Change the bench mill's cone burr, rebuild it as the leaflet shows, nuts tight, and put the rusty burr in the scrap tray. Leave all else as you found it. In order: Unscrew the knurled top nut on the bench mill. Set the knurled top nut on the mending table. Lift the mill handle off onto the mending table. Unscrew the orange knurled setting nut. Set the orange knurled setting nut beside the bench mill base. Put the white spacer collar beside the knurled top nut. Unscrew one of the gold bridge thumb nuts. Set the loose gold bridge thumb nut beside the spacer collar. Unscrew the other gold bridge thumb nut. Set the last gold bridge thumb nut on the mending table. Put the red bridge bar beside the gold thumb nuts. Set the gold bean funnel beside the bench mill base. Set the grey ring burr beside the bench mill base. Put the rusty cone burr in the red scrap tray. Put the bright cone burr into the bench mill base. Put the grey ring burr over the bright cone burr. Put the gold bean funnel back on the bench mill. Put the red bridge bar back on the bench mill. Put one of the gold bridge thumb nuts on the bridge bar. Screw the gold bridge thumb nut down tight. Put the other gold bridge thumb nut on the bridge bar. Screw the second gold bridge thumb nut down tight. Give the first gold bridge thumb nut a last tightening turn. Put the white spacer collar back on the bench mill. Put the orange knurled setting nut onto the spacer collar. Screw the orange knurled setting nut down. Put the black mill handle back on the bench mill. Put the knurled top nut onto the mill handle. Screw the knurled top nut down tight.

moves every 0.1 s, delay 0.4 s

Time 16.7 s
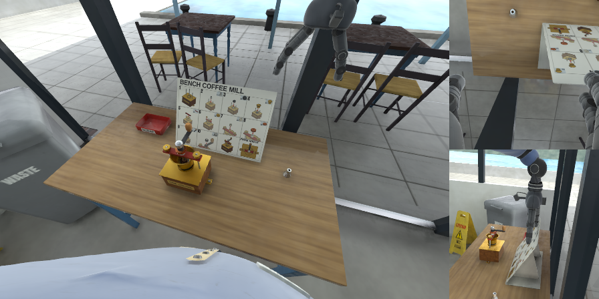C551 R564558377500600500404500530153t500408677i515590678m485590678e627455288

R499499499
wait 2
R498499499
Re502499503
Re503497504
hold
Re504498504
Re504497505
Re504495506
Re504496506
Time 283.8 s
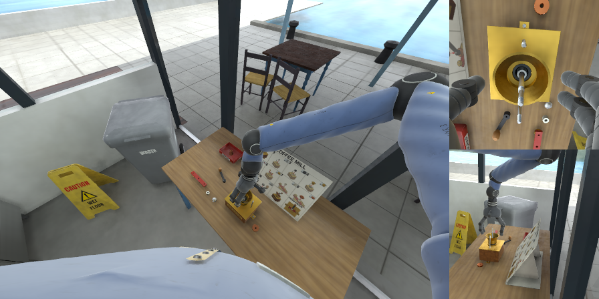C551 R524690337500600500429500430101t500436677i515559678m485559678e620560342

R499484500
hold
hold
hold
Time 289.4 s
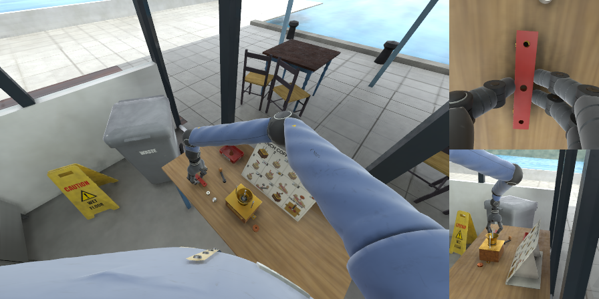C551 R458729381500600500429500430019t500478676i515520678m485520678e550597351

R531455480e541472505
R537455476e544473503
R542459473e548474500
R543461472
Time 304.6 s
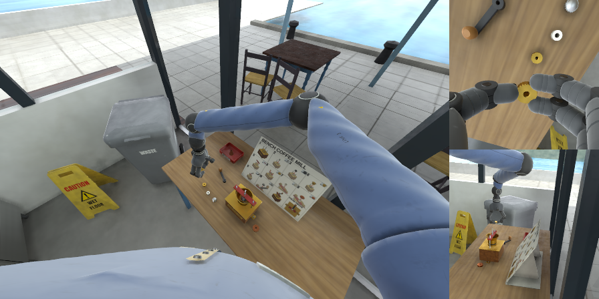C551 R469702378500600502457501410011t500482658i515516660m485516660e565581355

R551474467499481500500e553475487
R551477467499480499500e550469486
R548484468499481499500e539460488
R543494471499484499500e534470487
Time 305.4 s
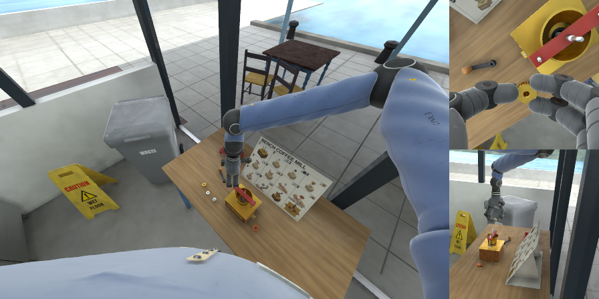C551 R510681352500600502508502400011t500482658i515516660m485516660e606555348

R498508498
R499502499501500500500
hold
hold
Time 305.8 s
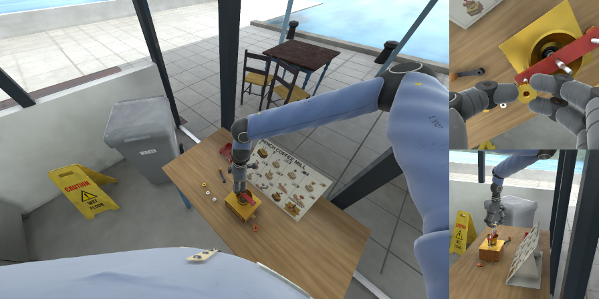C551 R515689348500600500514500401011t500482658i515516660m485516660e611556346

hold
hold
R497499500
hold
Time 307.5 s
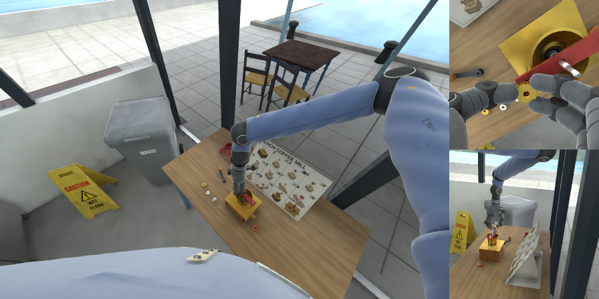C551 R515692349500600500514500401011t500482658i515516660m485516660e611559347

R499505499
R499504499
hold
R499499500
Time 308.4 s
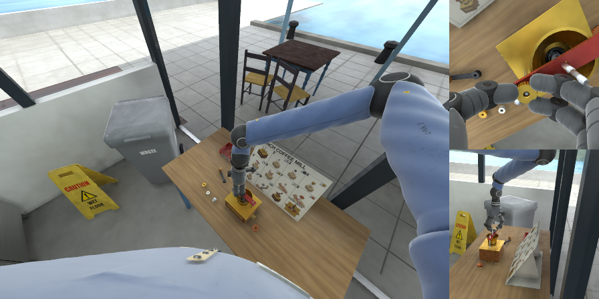C551 R515696349500600500514500401011t500482658i515516659m485516660e611562347

R500499499499550500500
R500499499499550500500
R500499499500550500500e506512495
R499499499500550499500
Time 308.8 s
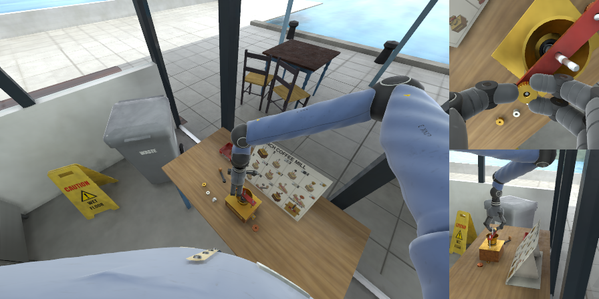C551 R515695349500600500478500402011t500482658i515516659m485516660e612564346

R499499499499549499500
R499499499499549500500
R499499499500550500500e506512495
R499498499500550500500
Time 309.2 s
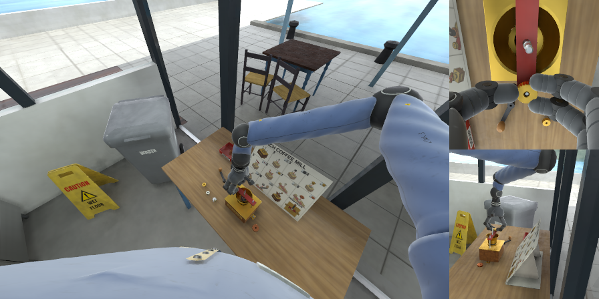C551 R515696348500600500419500441011t500482658i515516659m485516660e615571344

R498498499499546500500
R499499499499529500500
R499498500500511499500
hold
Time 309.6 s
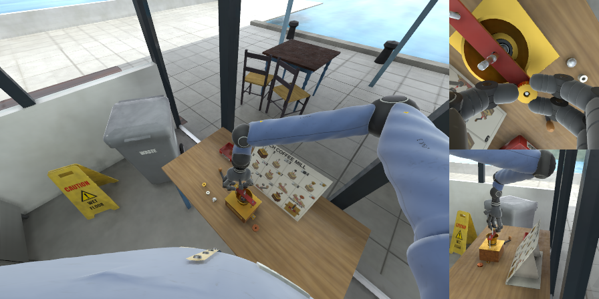C551 R515696348500600500400500510011t500482658i515516659m485516660e616576342

R499498500500500500500
R499499499500500500500
hold
hold
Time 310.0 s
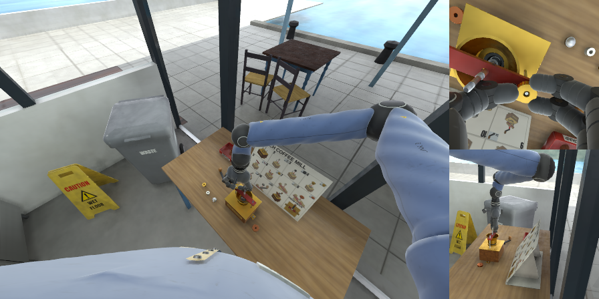C551 R515696347500600500410500543011t500482658i515515659m485516660e617580341

hold
R499498500500499500500t500505498i500495498m500495498e500494501
R499498501t500502499i500498499m500498499e500490502
R498499501500498500500t500499500i500501500m500501500e500487503
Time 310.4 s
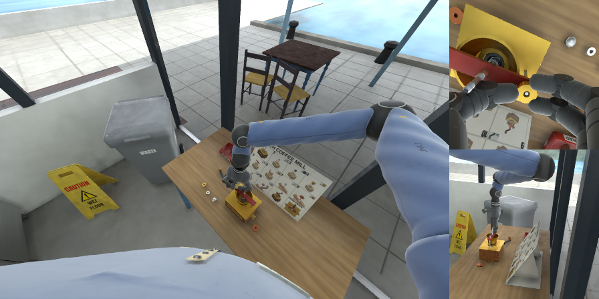C551 R515696347500600500410500544011t500482658i515515659m485516660e617580341

R499499500500495500500t500498500i500502500m500502500e500486503
R499498501500479500500t500497500i500503500m500503500e499483504
R499497501500461500500t500496500i500504500m500504500
R498497500500451500500t500495500i500506500m500506500
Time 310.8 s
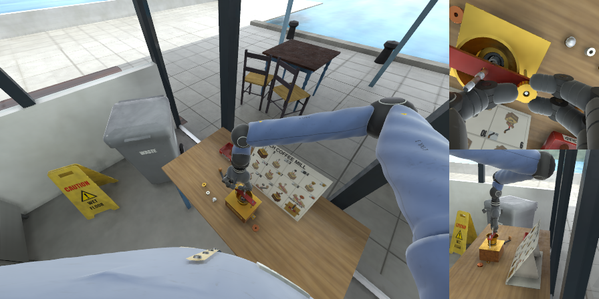C551 R515696348500600500410500543012t500481659i515516660m485516660e616578342

R499498499500450500500e497486503
R498499499500450500500i500503500
R498499500501450500500
R495499503501459500500e494488504
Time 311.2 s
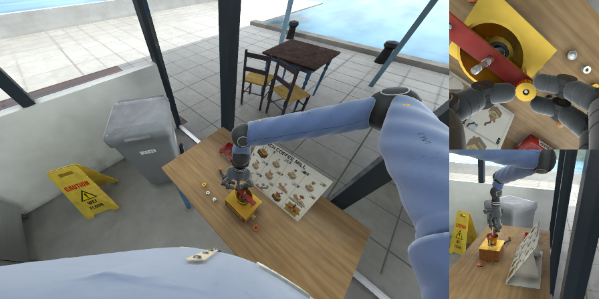C551 R515695348500600500400500506020t500477659i515520660m485520660e615571344

R489498509500478500500
R482499506
R475499494
R481499487
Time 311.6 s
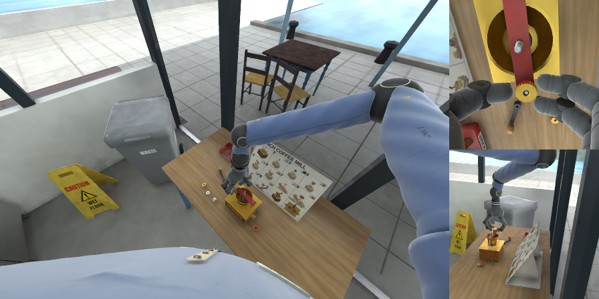C551 R515695348500600500421500439027t500475659i515524660m485524660e612566345

R502499493
R519499497
R524500491t500501500
R517500480t500502499e520501492
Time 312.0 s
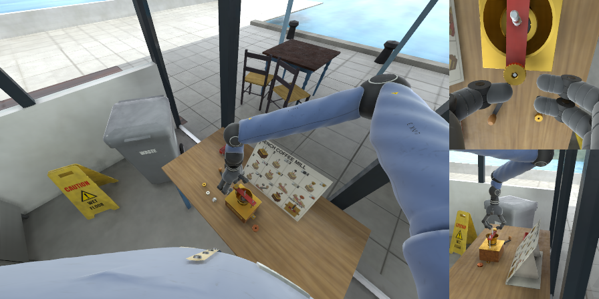C551 R508695348500600500429500430027t500475659i515524660m485524660e605564348

R504499472e508502497
R499499480t500504498e504501499
R506499503t500505498e510498496
R506499523e510497496
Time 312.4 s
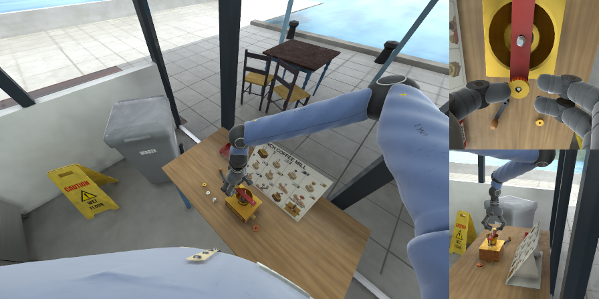C551 R514695346500600500429500430029t500472660i515524660m485524660e610564346

R491500532t500501500e495498503
R475500523t500499501e478500510
R468499501
R478498488
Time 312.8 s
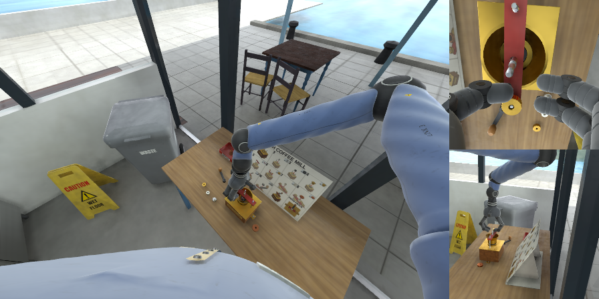C551 R517695343500600500429500430025t500476658i515524660m485524660e613564346

R502498492t500499500
R520499497
R525500491
R519501478
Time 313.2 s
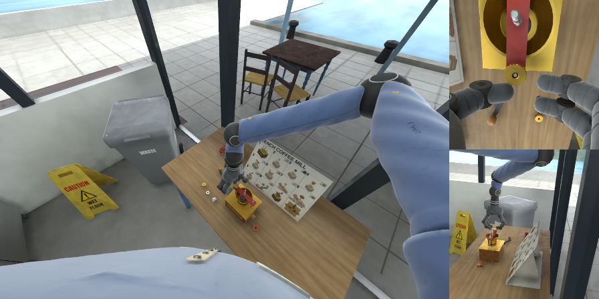C551 R507695348500600499429500430026t500476659i515524660m485524660e605564348

R505500472
R500499480
R506499502t500504499e510497495
R506500522e509493497
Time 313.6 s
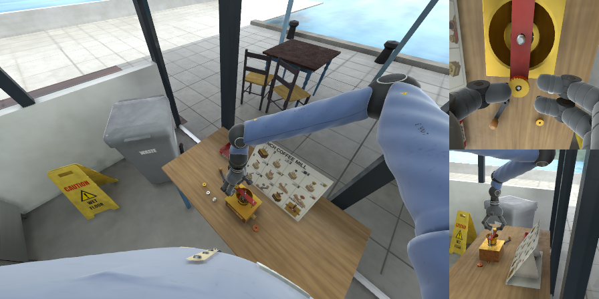C551 R514695346500600500429500430029t500472659i515524660m485524660e610563346

R491500532
R474501522t500499500
R467496502t500499500
R479499488
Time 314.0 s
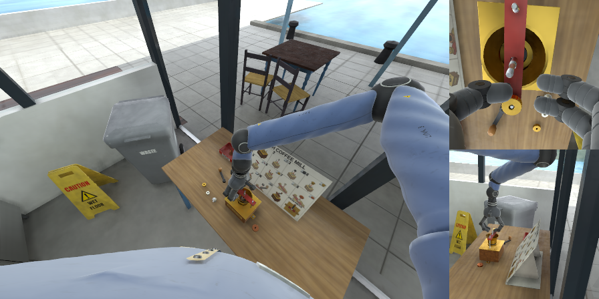C551 R517696343500600500428500430026t500475659i515524660m485524660e613566346

R502499492
R520499496
R524499491
R518500480
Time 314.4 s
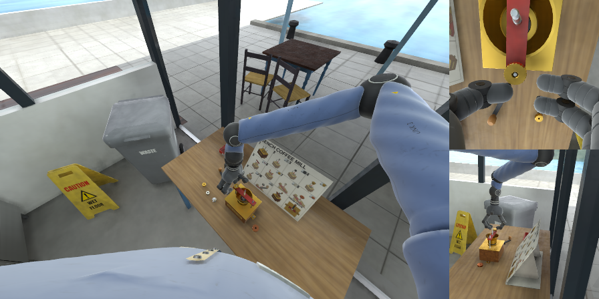C551 R507695348500600499428500430026t500475658i515524660m485524660e605564348

R505500472e508501497
R500500480t500504499
R506499502
R509499520t500503499
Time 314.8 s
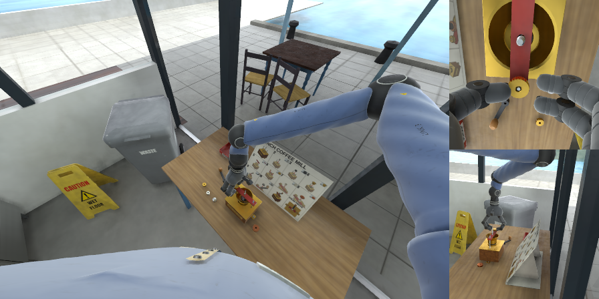C551 R514695346500600500429500430029t500472659i515524660m485524660e610564346

R500499522
R492499515t500499500
R492499507
hold
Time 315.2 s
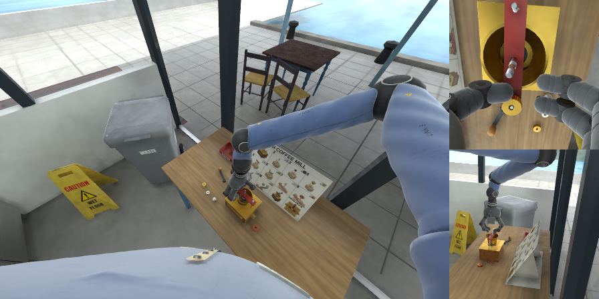C551 R517695343501600500428501430026t500476659i515524660m485524660e613564346

hold
hold
hold
R492499506
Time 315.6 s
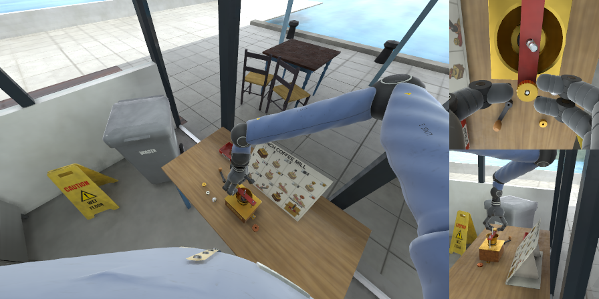C551 R515695348500600500428500430026t500475658i515524660m485524660e612563346

R484500510
R476500500500500500500
R475499488
R493498489e497500501
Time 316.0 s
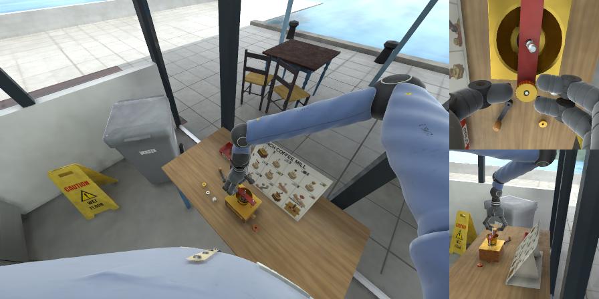C551 R515695349500600500428500430027t500475658i515524660m485524660e612563346

R514499497e516496494
R524499495
R522500484
R510500475
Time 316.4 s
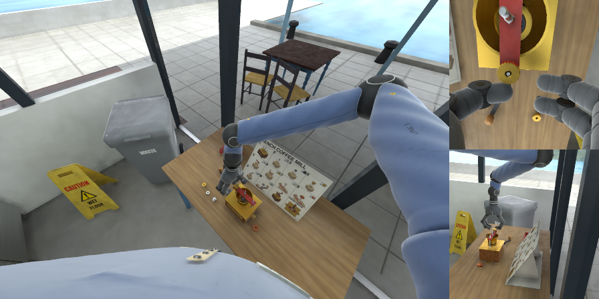C551 R507695348500600500429500430027t500475658i515524660m485524660e605565348

R500499474t500503499
R502499492t500504499
R509499516t500504499
R499500530e501496500
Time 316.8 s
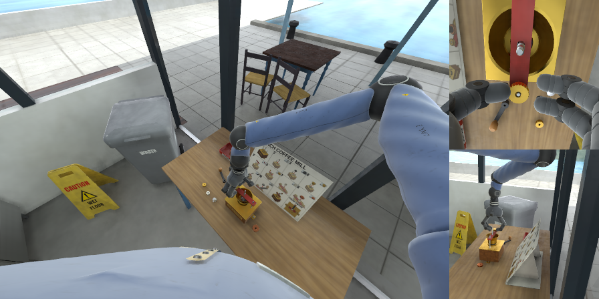C551 R515696344500600500429500430029t500472659i515524660m485524660e611564346

R481500529t500501500e483498508
R468499510t500499500e471502512
R471499491e477504509
R492499489
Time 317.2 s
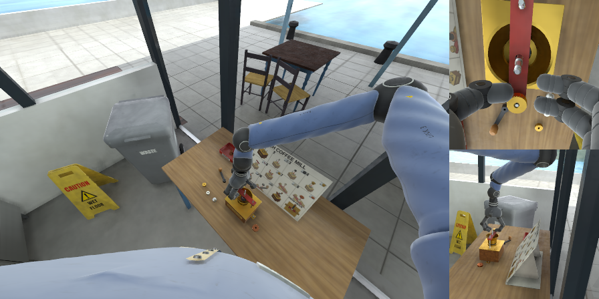C551 R517696345500600500428500430026t500476658i515524660m485524660e614565345

R515499496
R524499495
R522500484
R510499475
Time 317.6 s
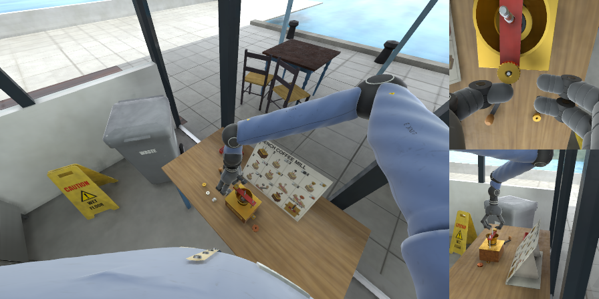C551 R507696347500600500429500430026t500475658i515524660m485524660e604565348

R500499474t500503499
R502499492t500504499
R509499515e513495495
R499499530t500502499e501495500
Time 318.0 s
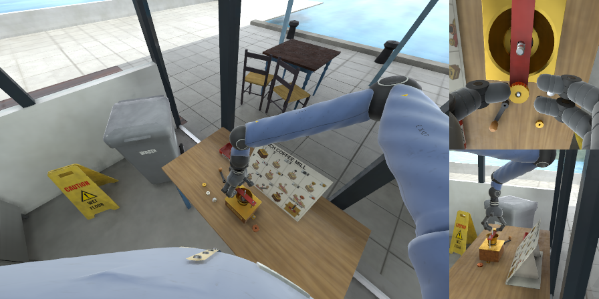C551 R515696344500600500429500430029t500472659i515524660m485524660e611565346

R480500530t500500499e482500508
R468500510t500499500e473502512
R471499491e477505509
R492498489e497502501
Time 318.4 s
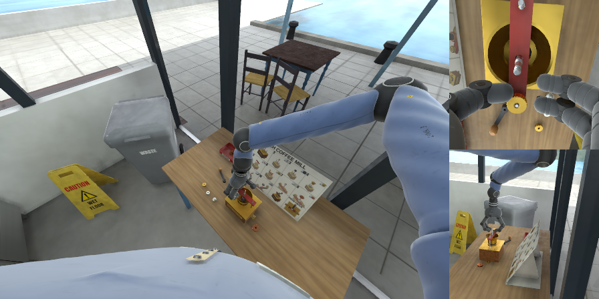C551 R517696345500600500428500430026t500476659i515524660m485524660e614565345

R515498496
R524499494
R523500484
R510500474
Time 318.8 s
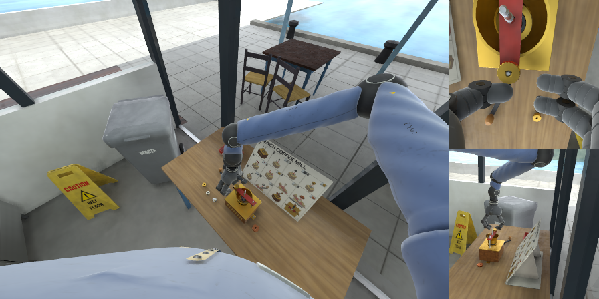C551 R507695348500600500429500430026t500475658i515524660m485524660e604565348

R500500474t500503499
R502499492t500504499
R508499515t500504499
R495500528e499497501
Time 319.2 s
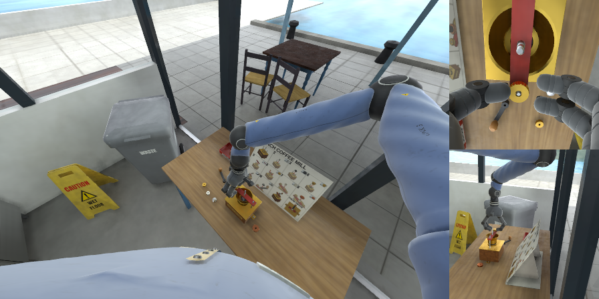C551 R515695344500600500429500430029t500472659i515524660m485524660e611564346

R478500527t500501500e481498509
R482499511t500499500
R500499494
R511498482
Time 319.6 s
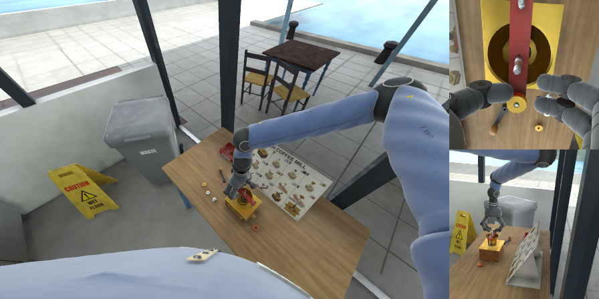C551 R517696345500600500428500430026t500476658i515524660m485524660e614565345

R511499479
R503499476
R496500478t500503499
R501499498
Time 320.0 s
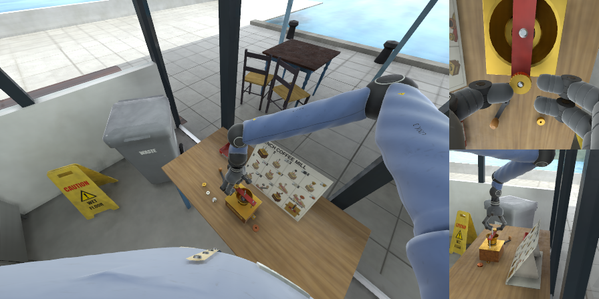C551 R513696348500600500428500430027t500475659i515524660m485524660e610564347

R510499519t500503499e512494495
R505499524
R494500516
R491499507t500499500
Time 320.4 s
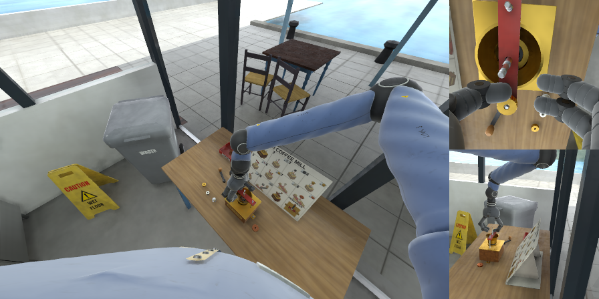C551 R514696340500600500428500430027t500474659i515524660m485524660e611565346

hold
R498499499
hold
hold
